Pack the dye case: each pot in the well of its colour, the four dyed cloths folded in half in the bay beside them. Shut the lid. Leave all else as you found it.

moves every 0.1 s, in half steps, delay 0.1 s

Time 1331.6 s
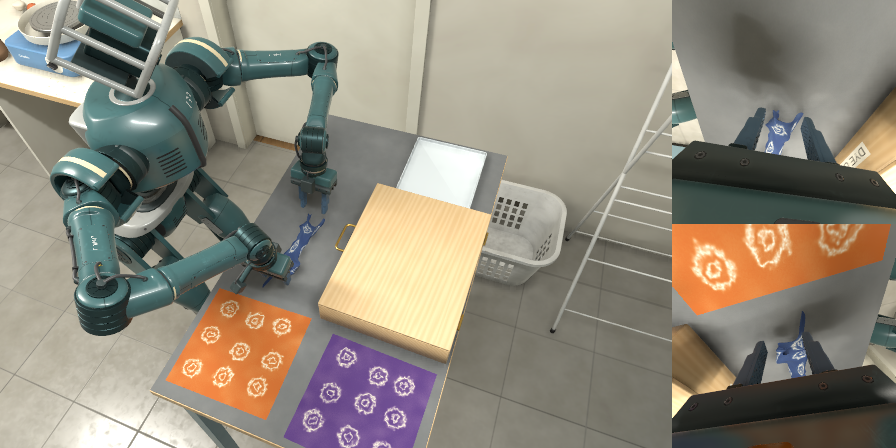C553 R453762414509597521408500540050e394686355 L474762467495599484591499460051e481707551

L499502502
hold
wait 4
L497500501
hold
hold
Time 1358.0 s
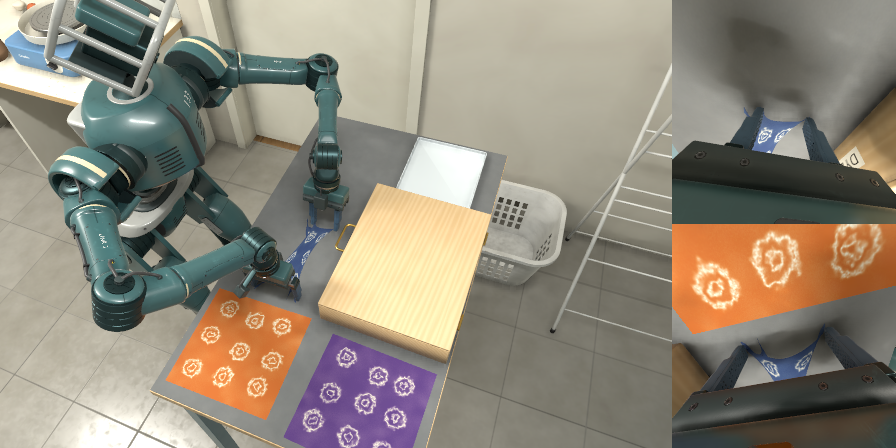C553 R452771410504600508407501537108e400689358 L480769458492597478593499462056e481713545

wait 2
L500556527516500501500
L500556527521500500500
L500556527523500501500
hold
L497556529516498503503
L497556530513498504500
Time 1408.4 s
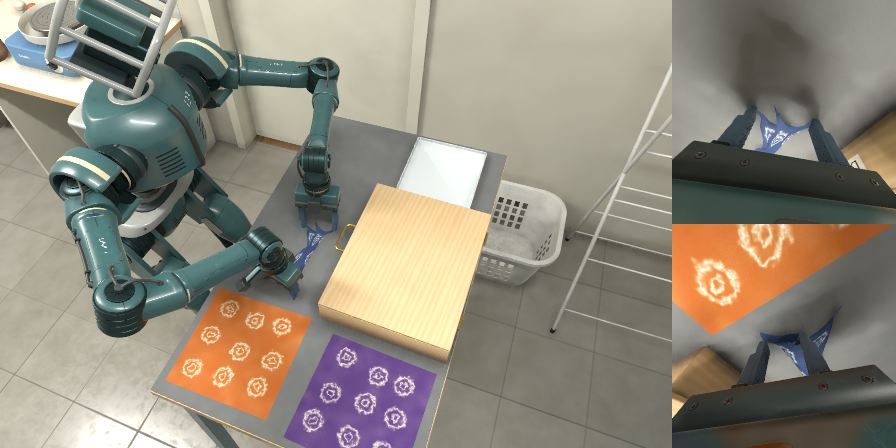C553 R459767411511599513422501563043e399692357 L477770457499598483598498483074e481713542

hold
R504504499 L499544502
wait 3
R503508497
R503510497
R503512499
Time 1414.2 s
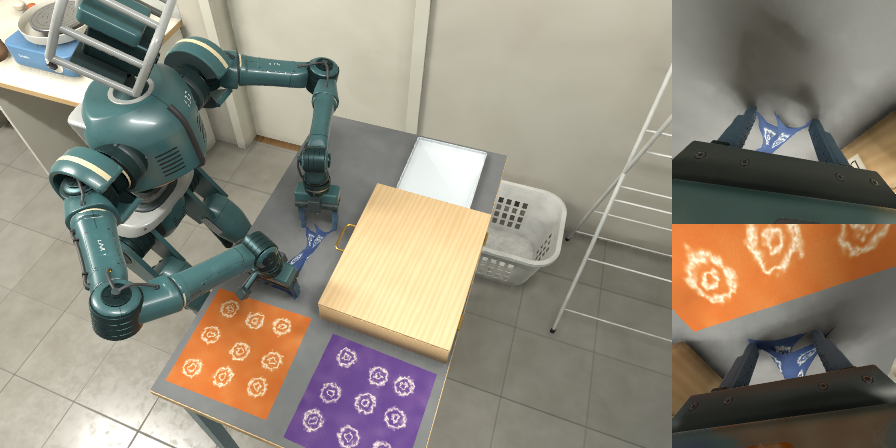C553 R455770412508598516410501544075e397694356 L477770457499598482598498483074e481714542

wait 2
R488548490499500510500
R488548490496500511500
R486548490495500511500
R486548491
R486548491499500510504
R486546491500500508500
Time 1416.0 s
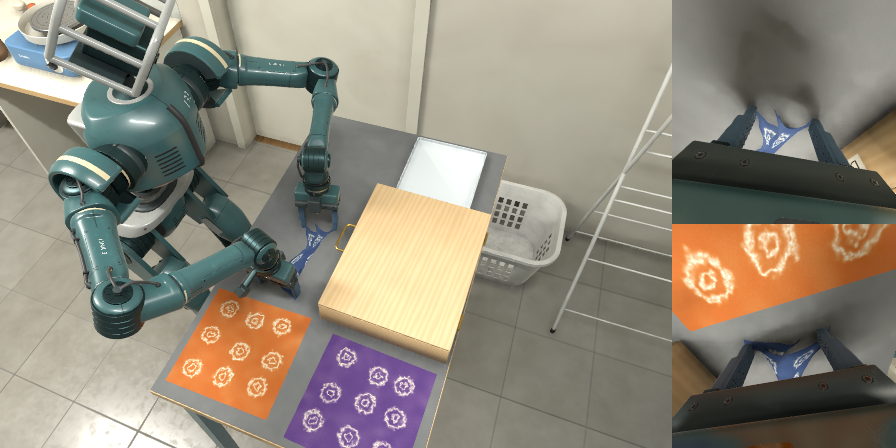C553 R454771412508599513409502542089e398694356 L477770457499598482598498483074e481714542

hold
hold
R497546491
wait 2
R496546492
hold
R493546496
R492546498
hold
R490544499 L498544499
R490542499 L498542499
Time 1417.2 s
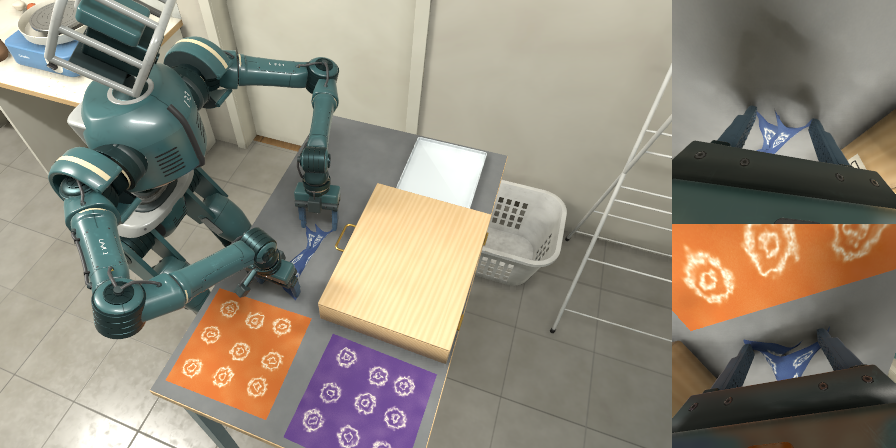C553 R454771412507599512409502542088e398694357 L477770457499598482598498483074e481714542

R490534499 L498536499
R490524499 L498524499
R490510499 L500512500
R492494498 L500496500
R494480498 L500482500
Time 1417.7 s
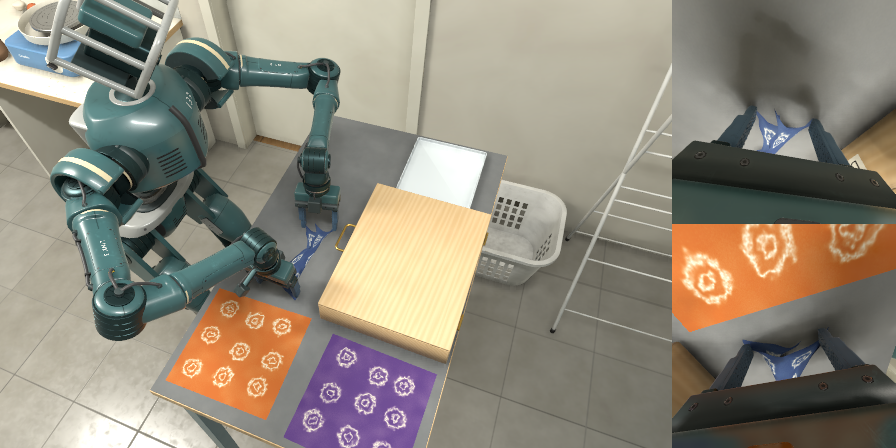C553 R453770412505599512409500542091e398694356 L477769457498599483598499482074e482713542

R500470500501502503500 L500472500
R499474502 L500476500
R500488500 L500488500
R500498500
hold
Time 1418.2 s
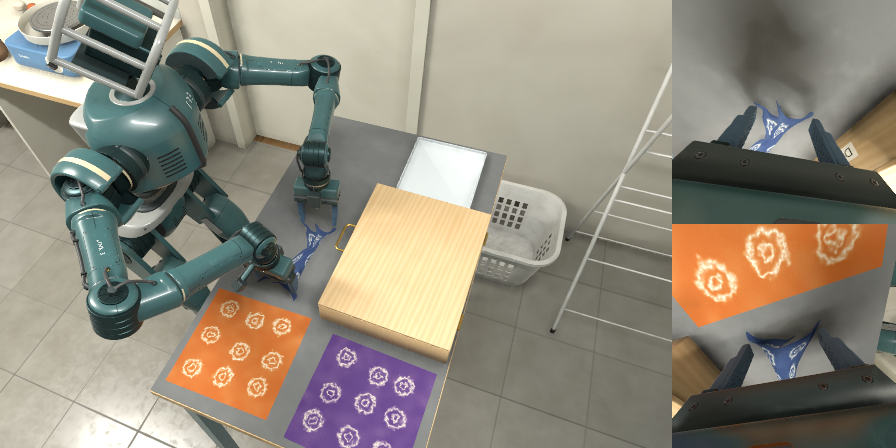C553 R452765412504599513410498543091e396691356 L477764457498599483598499482074e482711542

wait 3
R498502499 L501504498
R497500501
hold
R500502500
hold
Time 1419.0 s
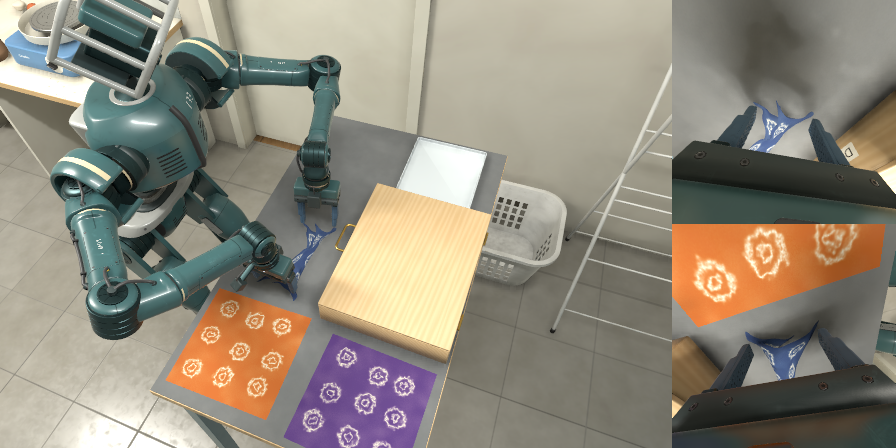C553 R452764412504599513410498543091e396691356 L477764457498599483598499482074e482711542

hold
R500500500 L500500500500500500478
R500498500500500500495 L499496502
R499496502 L501490503
R499492502500500500491 L501484503
R501488503 L503478505500502500500
R501484503500500500492 L502474507500508500500
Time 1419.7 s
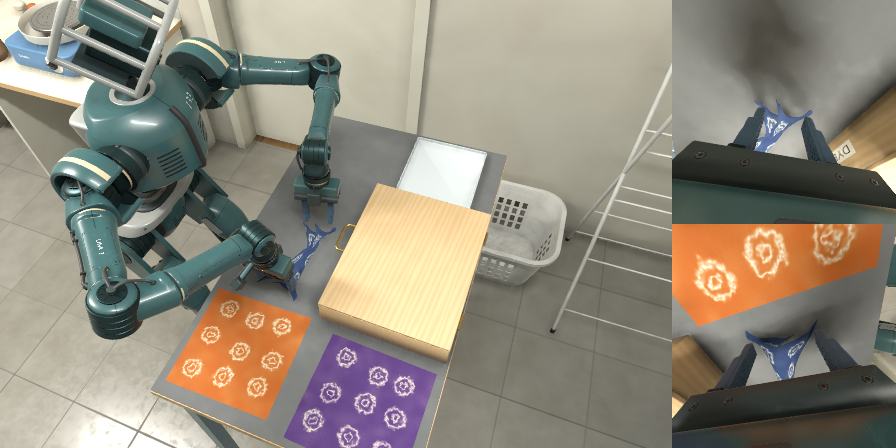C553 R452763412504599513410498543081e396691356 L477762457498599483598499482052e482710542

R499482504 L502468507501520498500
R498480506500500500492 L501462511501530496500
R500476506499500497500e501482503 L500460515503536497500
R503474509497500495491 L498462518503538497500
R502474513497498489500 L497464524503538499500
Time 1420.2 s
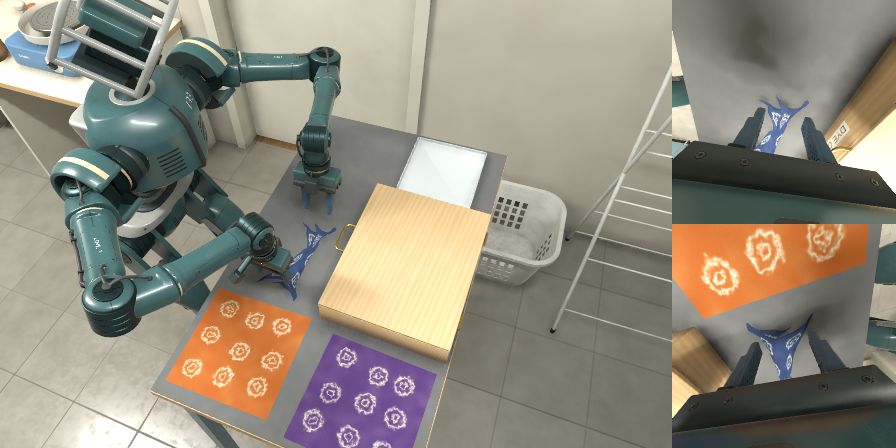C553 R452758414504599513410498543065e396688356 L477753460497599485593497463052e483705544

R503474516495498482490 L494468527503538499500
R503476518494498479500 L489470528501538496500
R504480520492498479490 L488474532501538496500
R506484523492498479500 L485478535503538497500
R506486527494498479491 L487482536503538497500
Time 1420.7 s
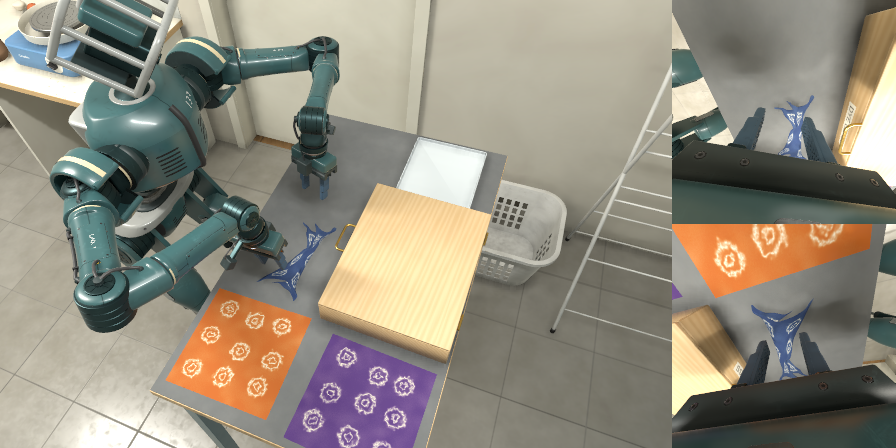C553 R453751418520598508410515541038e395684356 L475744468495599488573496432052e482700549

R506490529494498479500 L485482535503538497500
R508492530492498479490 L484482537503538497500
R508494530492498479500 L484484537503538497500
R508496530492498479500e527492515 L484484537503538497500
R506500529492498479500e530494518 L484482537503538499500
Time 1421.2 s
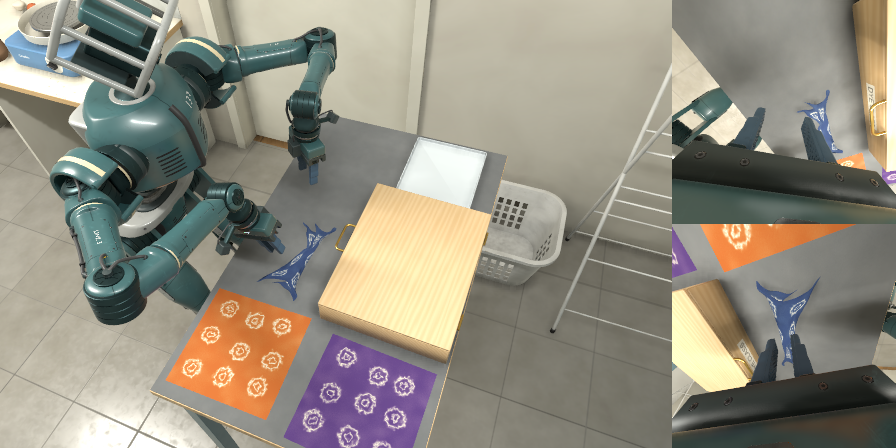C553 R454748426539592502414535538020e400682359 L470739478496600493544496410052e480698556

R506500529492498479500 L484482539503538499500
R508498530494498479500 L484484537503536497500
R508498530494498479500 L484484537501536496500
R506498529493498481500 L482484536501538496500e487484527
R506498527493498481500 L484484537503538497500
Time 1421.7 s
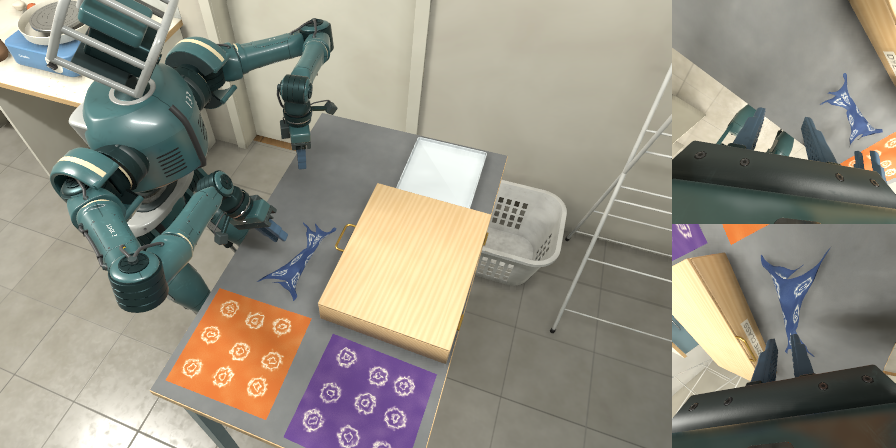C553 R456748434556583497423554533020e409683365 L466734488497600497510497401052e478696563

R506498523495500482500 L486484533503534497500
R504498520495500484500 L486486531503532499500
R504498520493498487500 L487486527503528499500
R505500518495498488500 L490488526503526499500
R504500514497500489500 L492490520501522498500
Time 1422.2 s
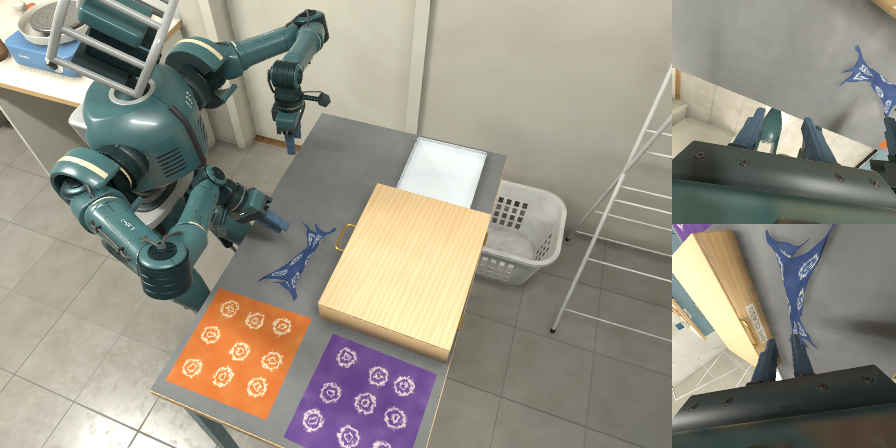C553 R457747440568573494432567529020e418685372 L462730497499600500478500402052e474693569

R502498513499498491500 L493492517501518498500
R501498511498498493500 L493494515503514499500
R502500507497500495500 L495496511502512501500
L498496508500508500500
R501500503499500497500 L498498506
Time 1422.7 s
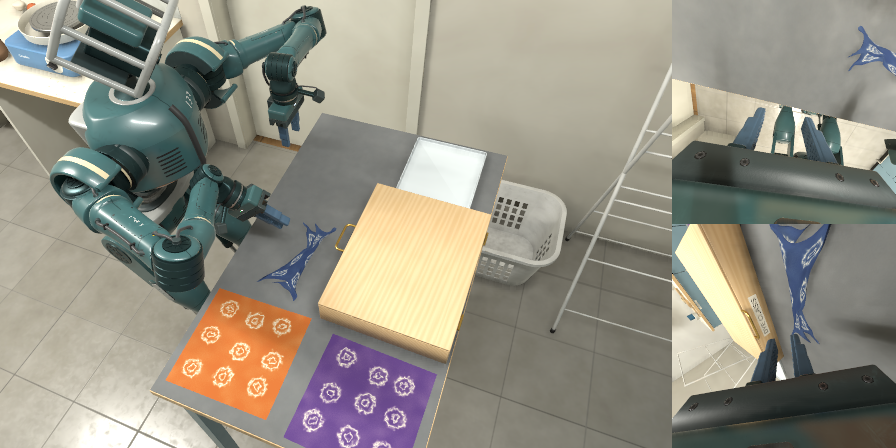C553 R458747443574567493437573527020e422687376 L460728501501600501463502407052e472693573

L499498502500502500500
L500500500
hold
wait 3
R500498500 L500498500
hold
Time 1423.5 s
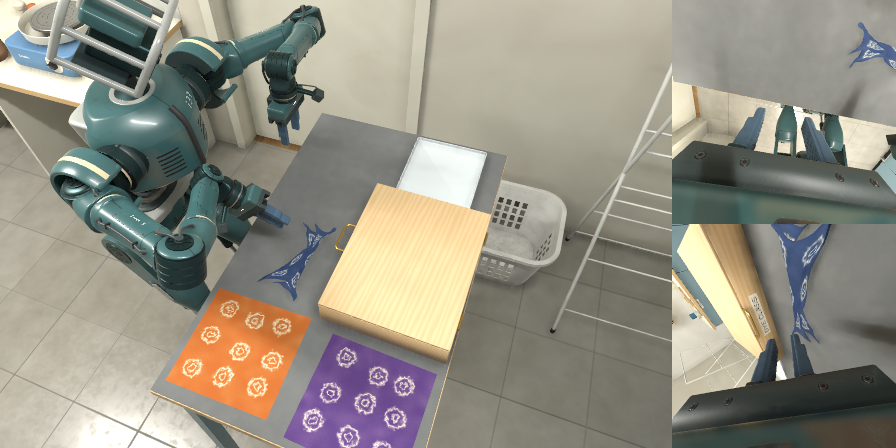C553 R458747444575566492438574527020e422687377 L460728502501600501461501408052e472693573

L500498500
hold
hold
B501500500
B509501500
B524503501
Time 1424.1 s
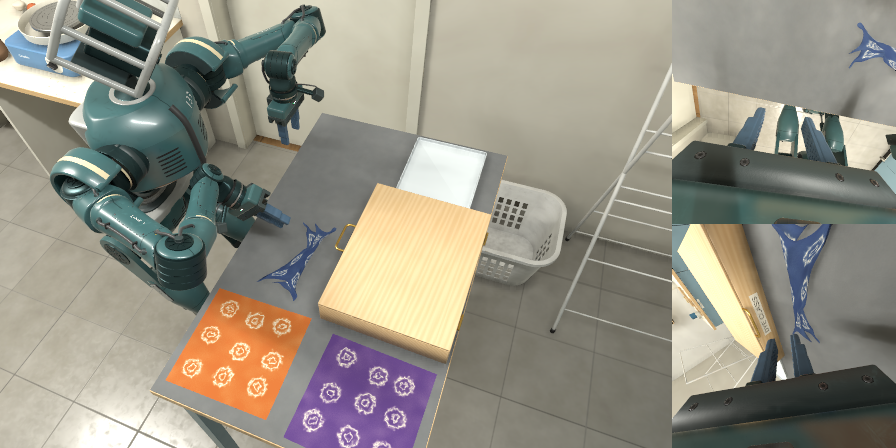C553 R458747444575566492438574527020e422687377 L460728502501600501461501408052e472693573

B539505501
B548506501
B550506501
B543506502
B530504501
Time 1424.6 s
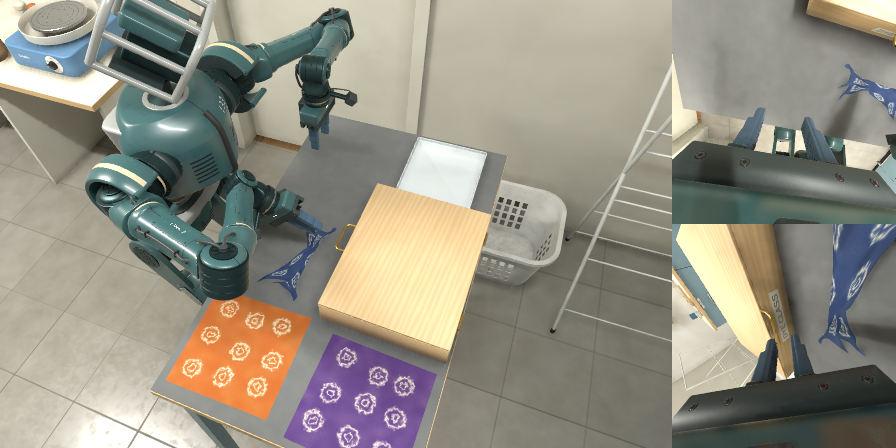C553 R481747438575566493437573526020e442687371 L482728496501600501461501408052e491693568

B513502500
hold
hold
hold
hold
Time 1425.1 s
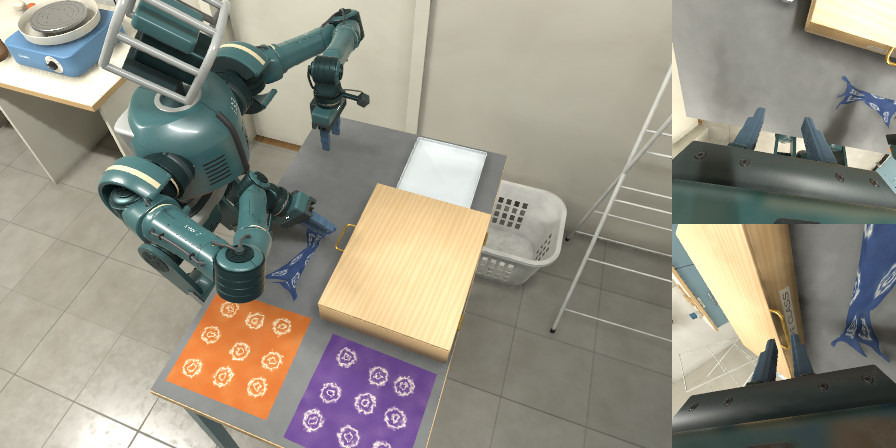C553 R485747437575566493438574526020e450687370 L487728495501600501461501408052e499693567

hold
hold
R503502499500500500497
R505506497
R509512497
R514518496
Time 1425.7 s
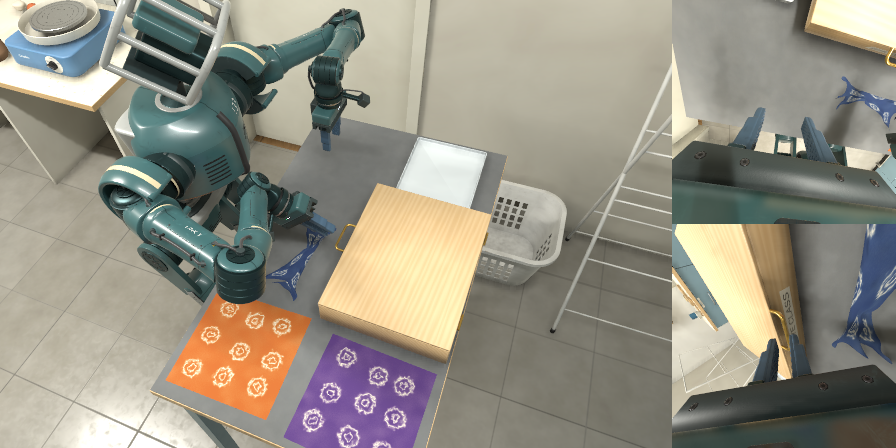C553 R486747436575566493438574526017e450687369 L487728495501600501461501408052e499693567

R518522495
R521522494
R518518495
R516516497
R513514498500502500500
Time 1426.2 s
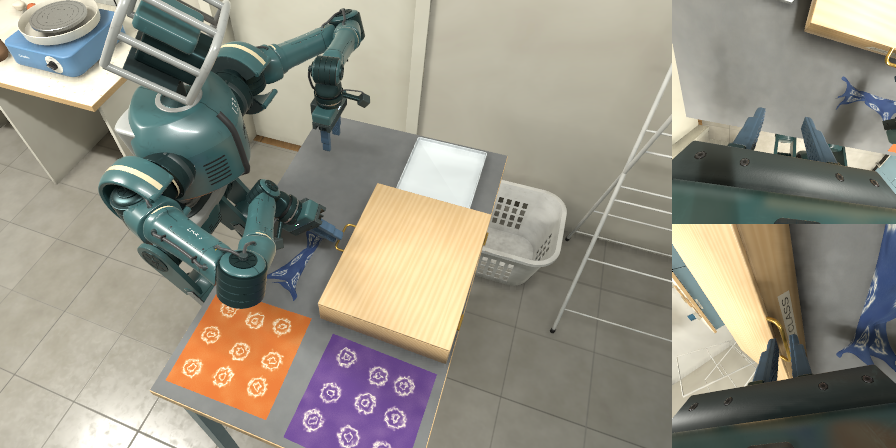C553 R491752435575566493438574526017e450690369 L487728495501600501461501408052e499693567

R511510499
R508506500
hold
R502502501
R500500500500500500497
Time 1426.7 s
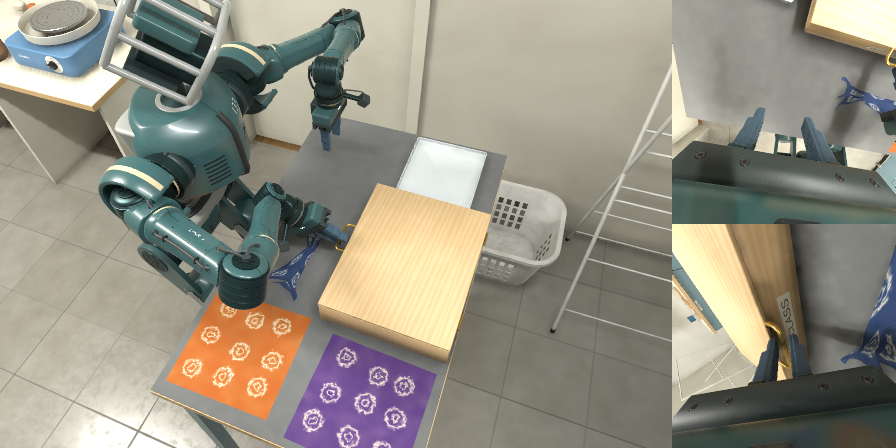C553 R494755435575566492438574527017e450692369 L487728495501600501461501408052e499693567

R500500500
hold
R500500500500500500497
hold
R500500500500500500497
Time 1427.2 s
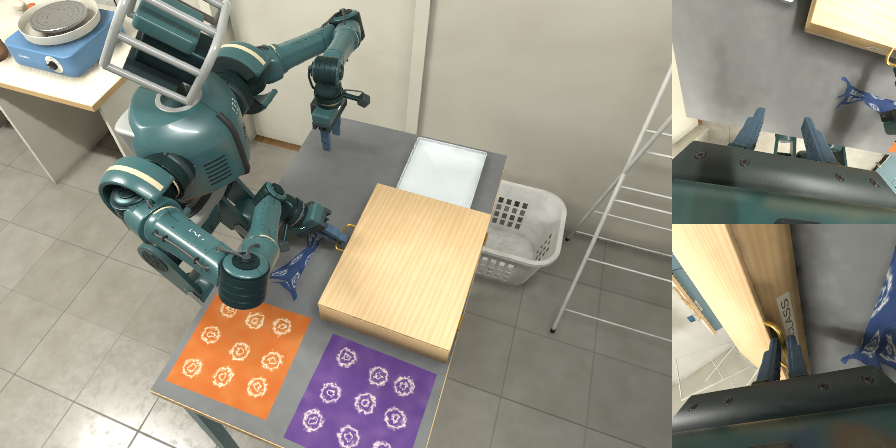C553 R494755435575566492438574527011e450692369 L487728495501600501461501408052e499693567

hold
R500500500500500500497
hold
hold
R500500500501500498508
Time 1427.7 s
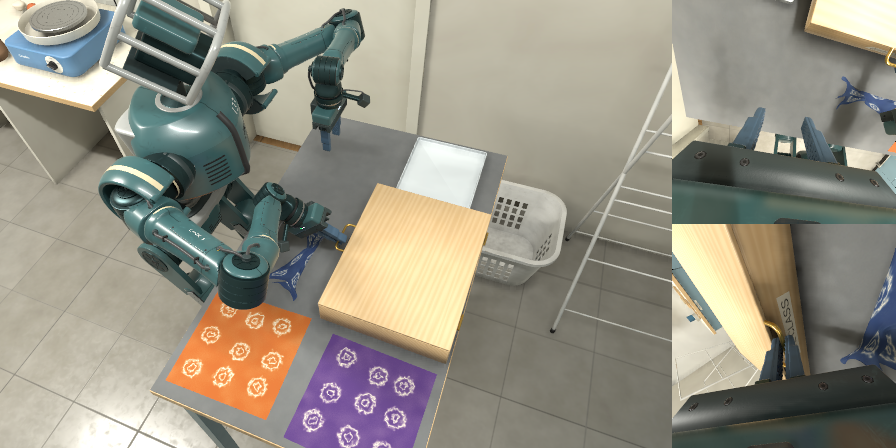C553 R494755435575566492438574526006e450692369 L487728495501600501461501408052e499693567

hold
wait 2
R500498500
R500494500
R500484500
R502476501
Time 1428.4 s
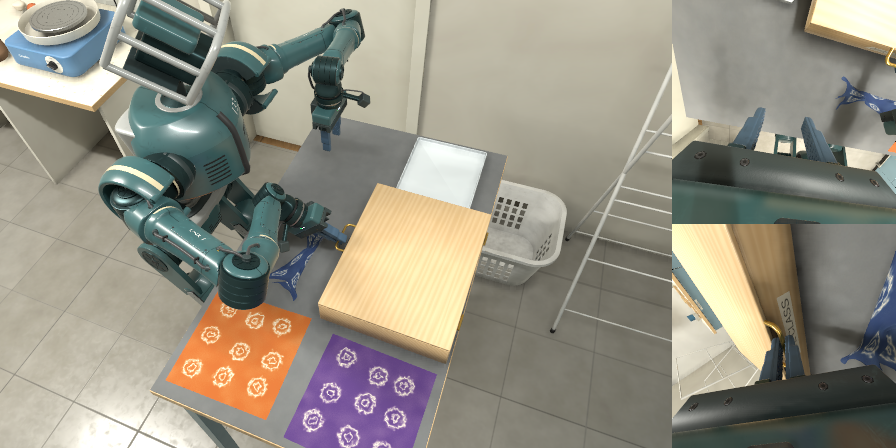C553 R494755435575566492438574526006e450692369 L487728495501600501461501408052e499693567

R503470499499500497500
R504464499499500496500
R505456497499502496500e494468498
R508450496499502496500e493462502
R512442495497500495500
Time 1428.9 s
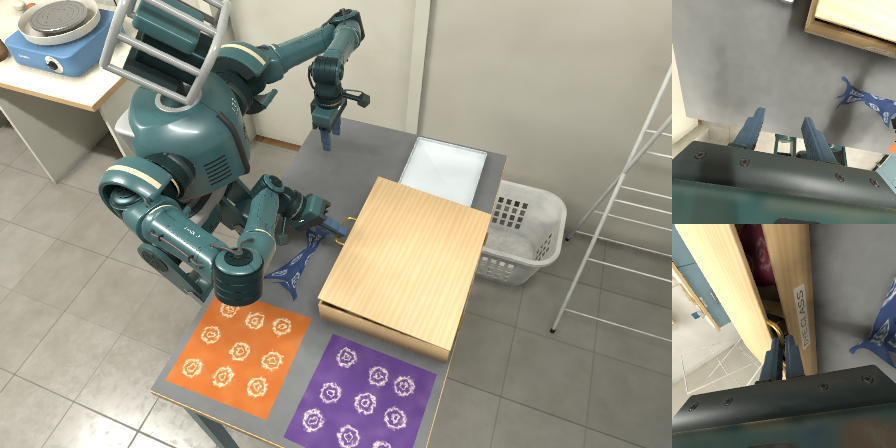C553 R494746435576565492439575526006e449686369 L487728495501600501461501408052e499693567

R514436494498500493500
R519430491498502493500
R524428489497502495500
R529426488498500493500
R532426485498500493500
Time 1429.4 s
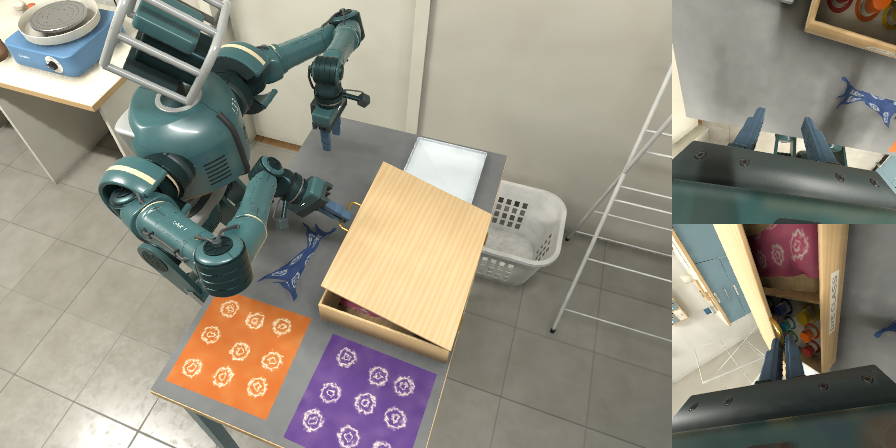C553 R497729433578561490442578524006e445675367 L487728495501600501461501408052e499693567

R534430483498502493500e476462495
R539430483498502493500
R541432481498500493500
R544434480497500495500
R546438479497502495500
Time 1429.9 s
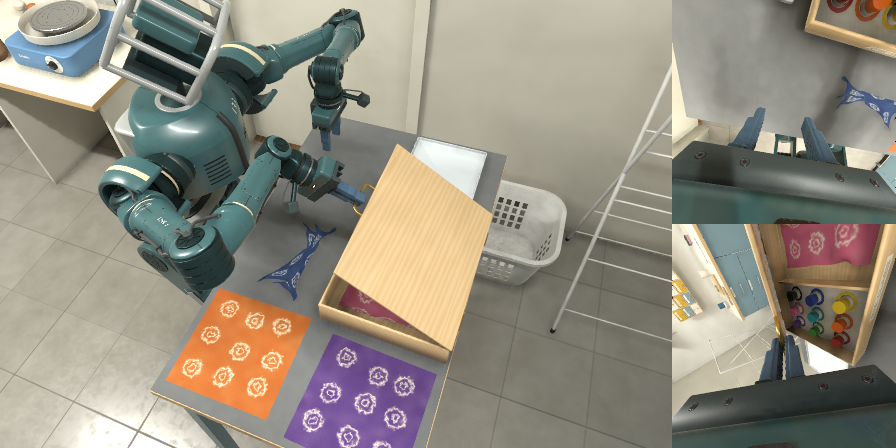C553 R506710430582557490446581523006e438667365 L487728495501600501461501408052e499693567

R549440477497502495500
R549444476496500492500
R554444475
R554448475497500495500
R556452475497500495500e501488509
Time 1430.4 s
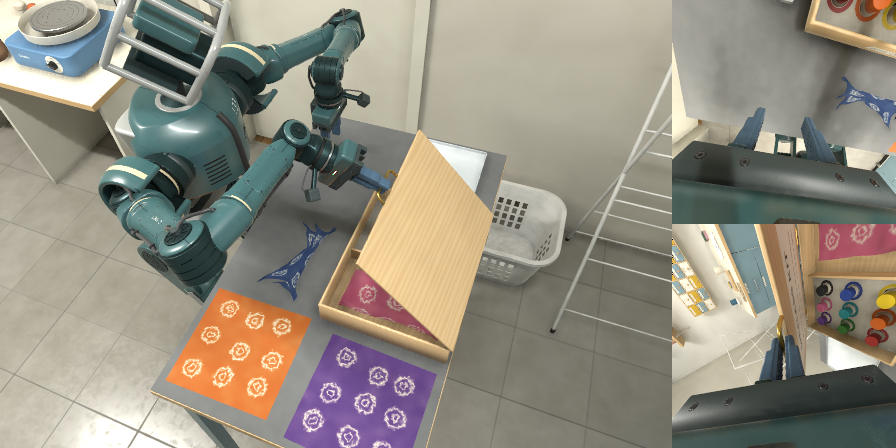C553 R519693424584553488450584521006e436663365 L487728495501600501461501408052e499693567

R558454474496500492500e505488512
R558458474496500492500
R559462472496500492500
R561464473
R565466472497500495500
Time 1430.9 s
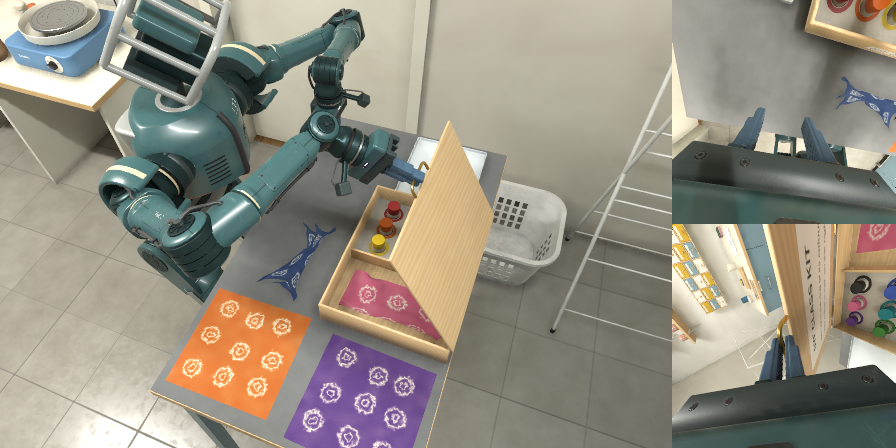C553 R535681418587548487455587520006e438661368 L487728495501600501461501408052e499693566

R566470470496500492500
R566474470496500492500
R566478470495500494500
R565482472497500495500
R563486473497500495500
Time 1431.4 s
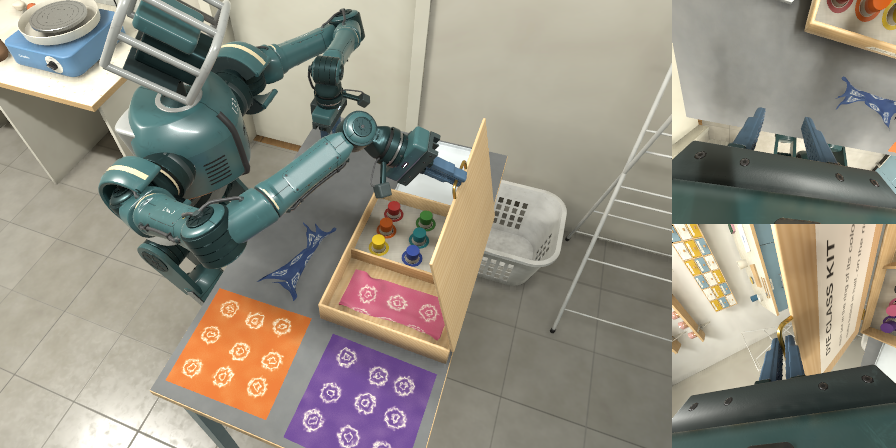C553 R553674410589543486459590518006e444663373 L487728495501600501461501408052e499693566

R558490474497500495500
R553492477497500495500
R549494477497500495500
R546496481497500495500
R541498481497500495500
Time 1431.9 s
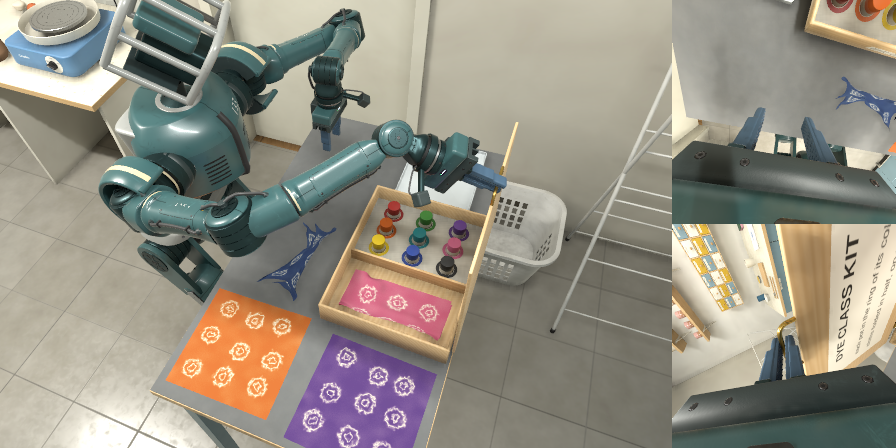C553 R568671403591540485463591517006e452667381 L487728495501600501461501408052e499693566

R538498485497498495500
R534500485
R529500488499500497500
R524500491499500497500
R521500492
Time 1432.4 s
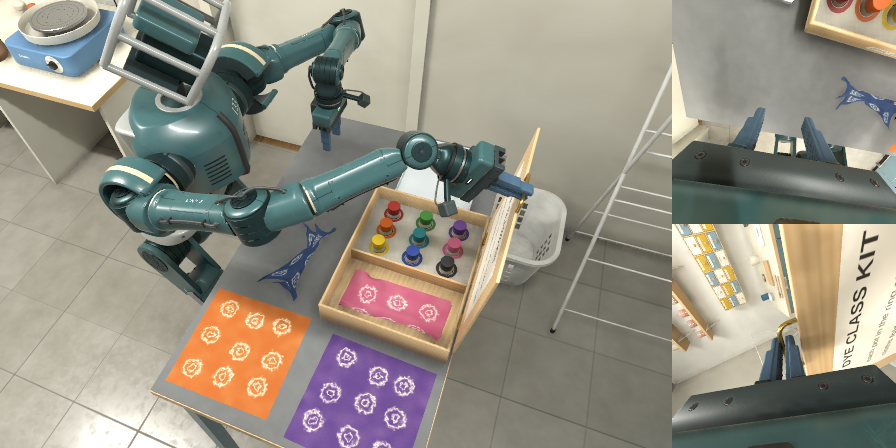C553 R578672399592537485465593516006e457670389 L487728495501600501461501408052e499693566

R517500493499500497500
R512498495
R507498498
R504498499
hold
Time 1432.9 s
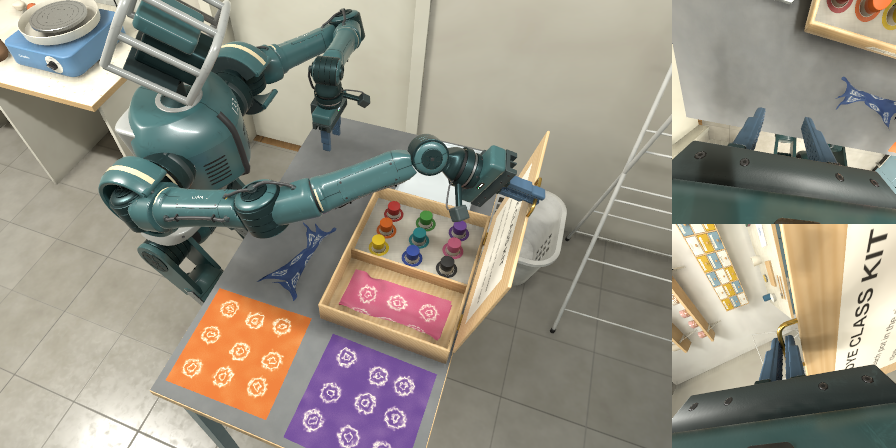C553 R583672397592536485466593515006e460672394 L487728495501600501461501408052e499693566

hold
hold
R500500500500500500500
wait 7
R500500500500500500510
hold
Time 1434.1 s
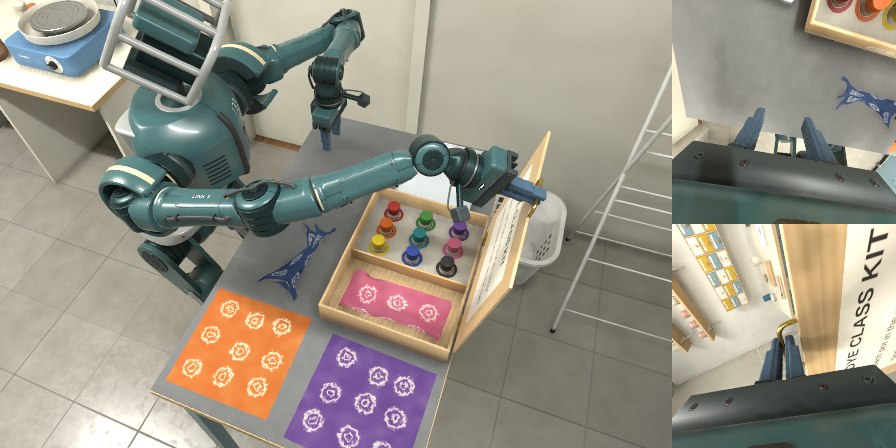C553 R583672397592536485467593516007e461673395 L487728495501600501461501408052e499693567

hold
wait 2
R498500499498500499500
hold
R496498501
R493498502
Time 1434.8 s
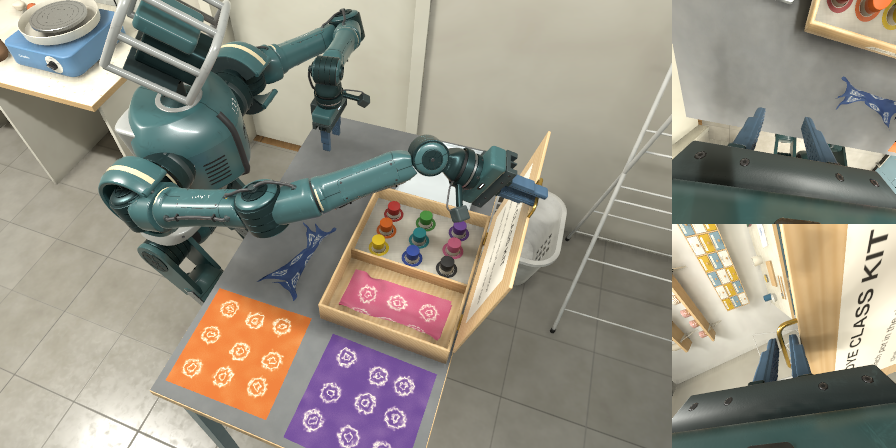C553 R583672397592535484467593515016e460672394 L487728495501600501461501408052e499693567

R489496501
R485494502
R478492504
R472490504499498502500
R465490506496494505500
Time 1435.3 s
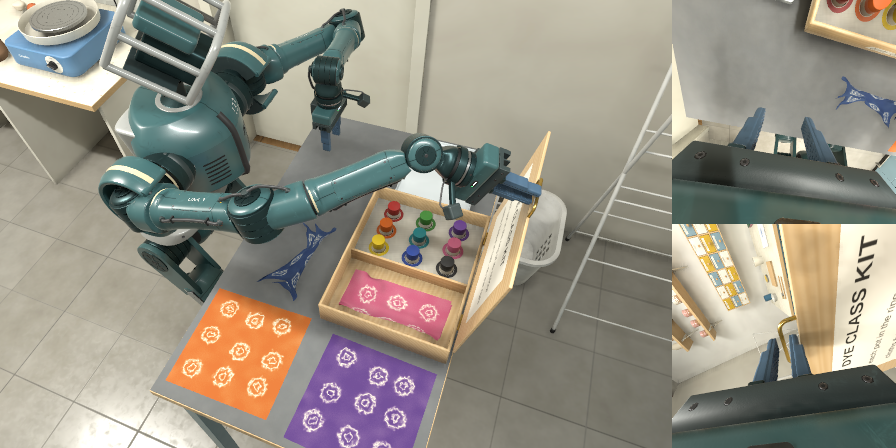C553 R579671398592535484467593515016e458671389 L487728495501600501461501408052e499693567

R458492508495488511500
R451498508491482514500 L499500497
R447502509490480518506 L497500495
R446510511490480520500 L495500490
R446516511490480520509 L494500486
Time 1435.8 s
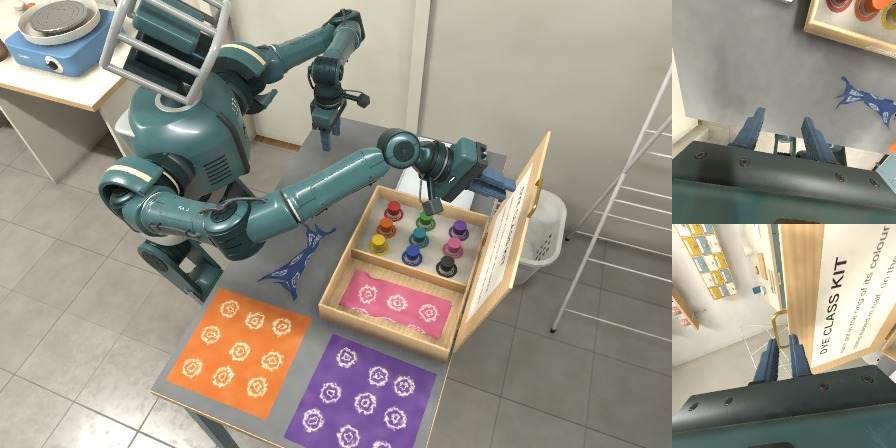C553 R567670399590544492457590504019e450667378 L487728495501600501461501408052e499693566

R447522509490478520500 L493500481
R448524505490478520505 L491500476
R448526505490478520500 L488500471
R448526507488480519505 L487502467
R448528507488480519500 L485502462
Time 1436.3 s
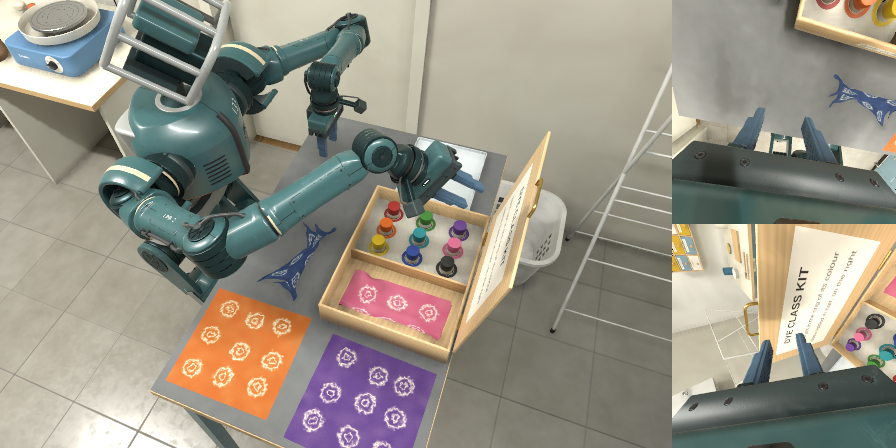C553 R553675401581558504443581485033e443667369 L484728489501600501461502408052e503692559

R448528507490478520505 L483500459
R446528504490478520500 L481500452
R448528505490480520506 L481502448
R450530505490480520500 L478502443e516486434
R451534504490480520500 L477502440e513486431
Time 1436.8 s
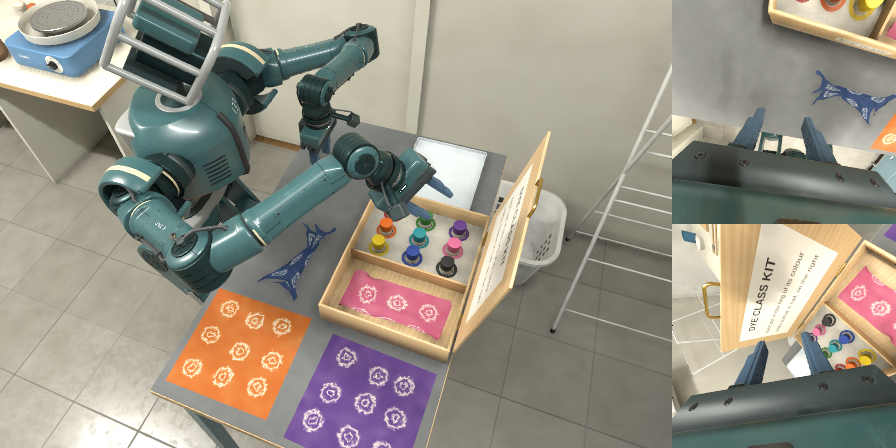C553 R538683403568572511435567465049e438668364 L480728477501600501461502408052e509691544

R453538502490480520503 L477500440
R458542502490480520500 L477500440
R460544500490478520500 L477502440
R463548499490478520500 L477502438497500501500
R465550498490480520500 L477502438
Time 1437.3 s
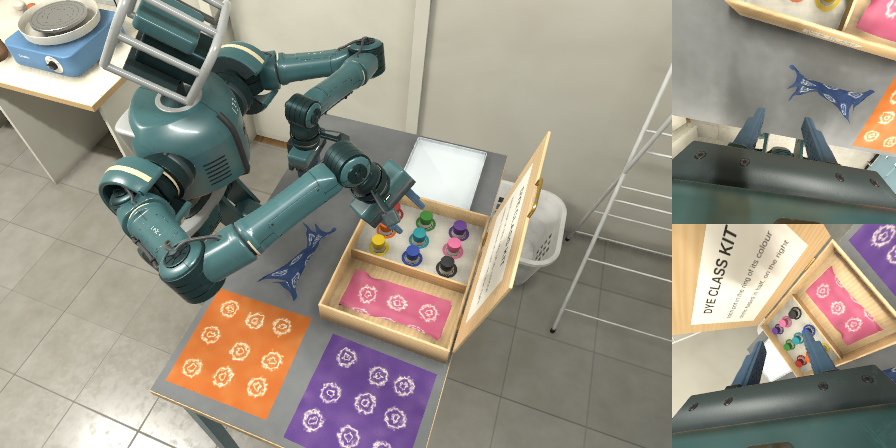C553 R526693403552584515433550445052e435670360 L474729461501600502461502408052e511689524

R465550499488480519500 L477502440
R465546498488480519500 L477500440
R465548498490480520500e501504498 L477500440
R465548498490480520500 L477502440
R466546496488478519500 L477502440
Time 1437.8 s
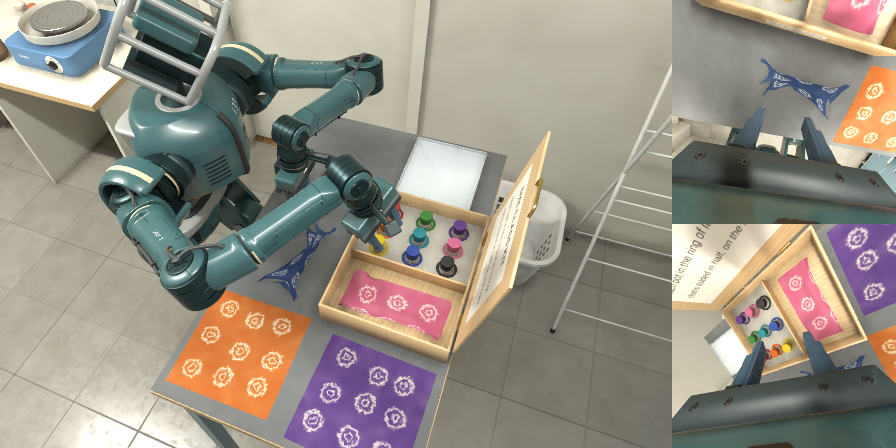C553 R517707403533594513438532428052e435673359 L467729444500600501461501408052e509687506

R466548496490478520500 L478502443
R468546496490480518500 L481502448
R470542497491482516500 L481500452
R471538497491484516500 L482500457498498499500
R476534497491486514500 L485500462
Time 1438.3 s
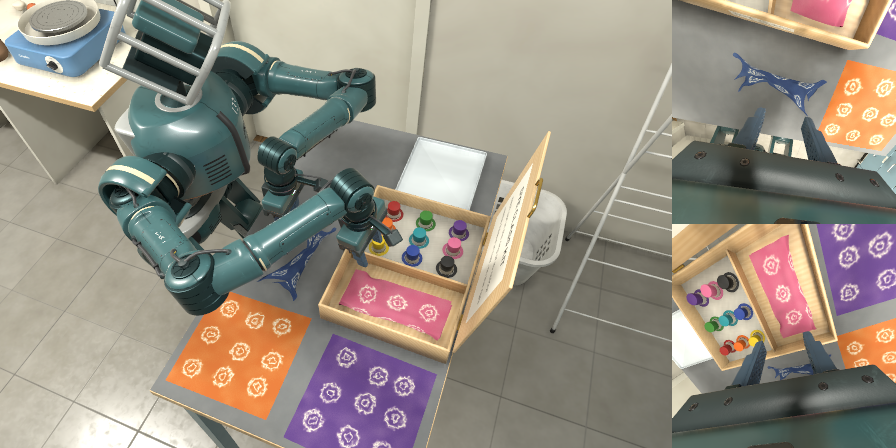C553 R508719402515599508449514415052e436676359 L462729429500600501461501408052e503686491

R478532497492486512500 L487500467
R482526498495488511500 L490500472
R484520499495490509500 L491502474
R488516498496492507500 L494502479
R490514499496494505500 L494500486
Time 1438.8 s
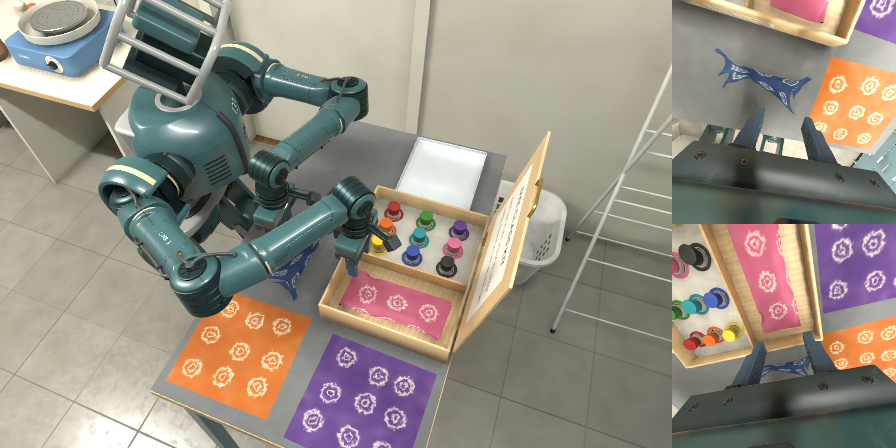C553 R502727401503600502459503409052e437678359 L458729420500600500462500408052e499686483

R494510500499496504500 L495500490
R496504499499498504500
R498502499 L501500498
hold
hold
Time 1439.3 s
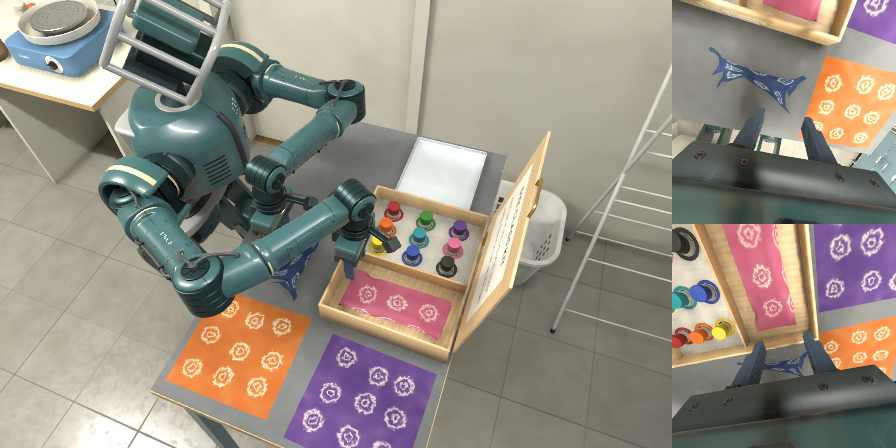C553 R501729400500600500462500407052e438679359 L457730418500600500462500407052e497686481

hold
B499498500
B497495500
B494489500
B492483499
B489479499
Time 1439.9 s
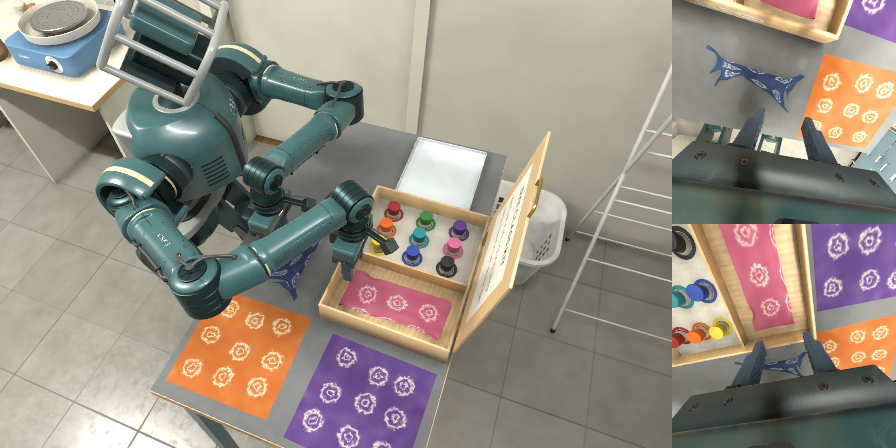C553 R499730399500600500462500408052e436679358 L456729417500600500462500407052e495686480

B487475499
B485471500
B483467500
B482465499
B481464499
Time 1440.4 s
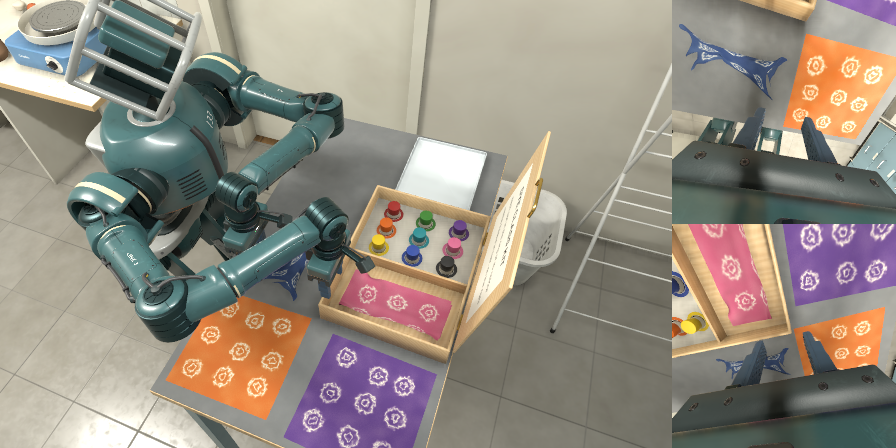C553 R486730388500600500462500408052e423679347 L443729406500600500462500408052e483686469

B481463499
B481464499
B482466499
B483467499
B485470499
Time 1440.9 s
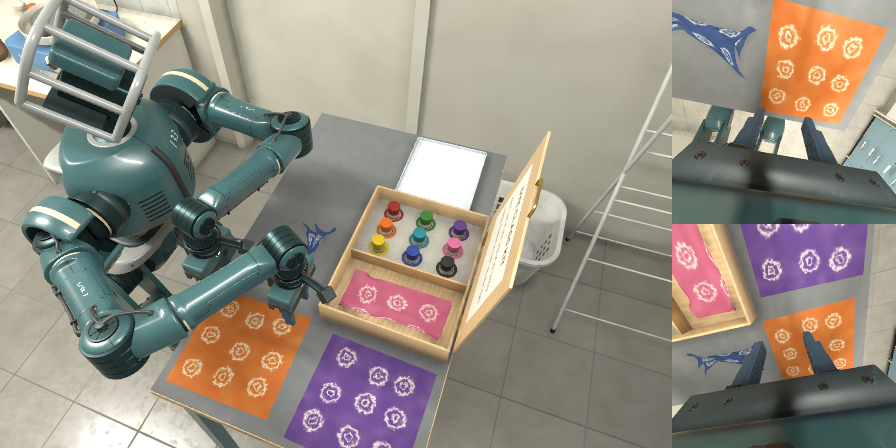C553 R469729374500600500461500408052e406679333 L426729391500600500461500408052e466686454

B487474499
B489478500
B491482500
B493488500
B496493500
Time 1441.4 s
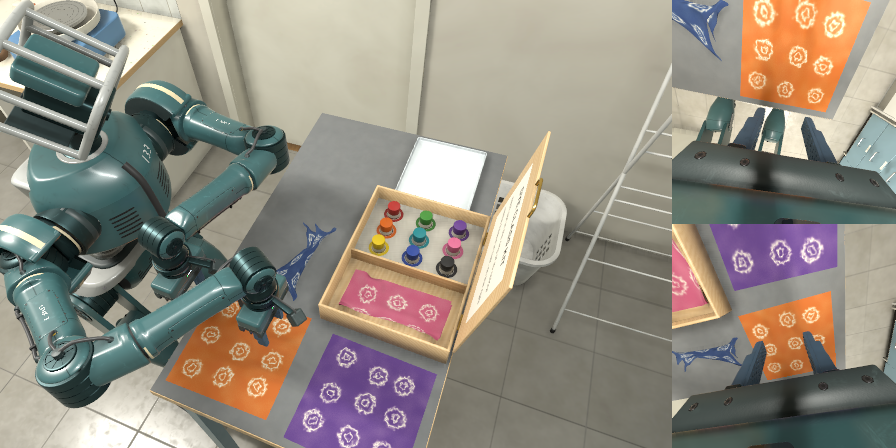C553 R457729363500600500461500408052e394679323 L414729381501600500461500408052e455686444

hold
hold
hold
hold
hold
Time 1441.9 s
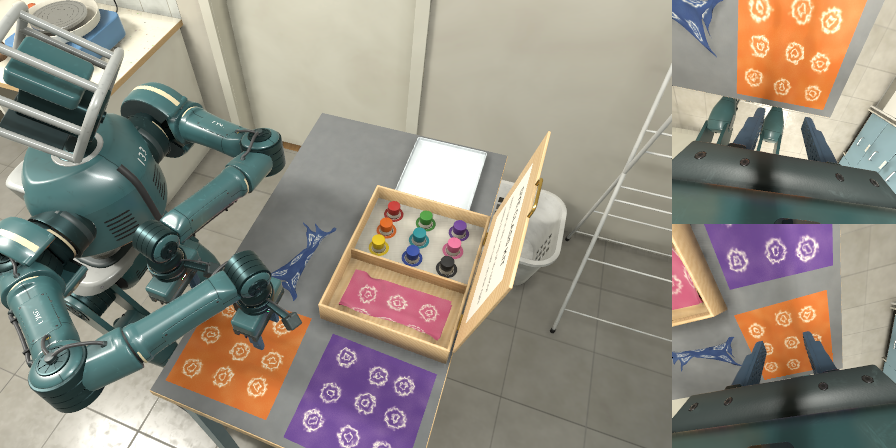C553 R456729362500600500461500408052e393679322 L413729380500600500461500408052e453686443

R500508500 L500508500
R499518502 L499518502
R499536502 L497536501
R499552504500498500500 L496552501500498500500
R498572506 L495570503
